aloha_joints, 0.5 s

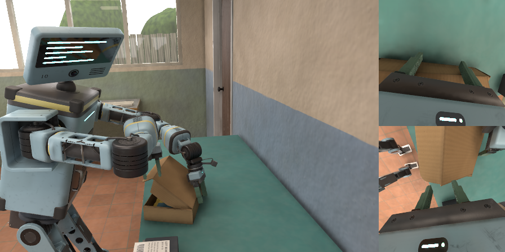R joints 103 31 -89 126 79 -91 4, 368 -91 205, 14 1 -99, 99 -1 14, 48. L joints 89 7 -95 62 -102 58 -140, 577 -22 49, 18 -26 -95, -32 -93 20, 90. Torso joints 482. Base. Camera 433 -1147 693, 8 96 -27, 99 -9 -3
[1.560, 0.129, -1.662, 1.084, -1.778, 1.004, -2.449, 0.82, 1.790, 0.549, -1.552, 2.192, 1.387, -1.595, 0.075, 0.44, 0.482, 0.000, 0.000, 0.000]

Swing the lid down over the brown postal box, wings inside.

[1.565, 0.133, -1.662, 1.093, -1.782, 1.005, -2.442, 0.82, 1.821, 0.342, -1.548, 2.046, 1.422, -1.640, 0.326, 0.44, 0.481, 0.000, 0.000, 0.000]
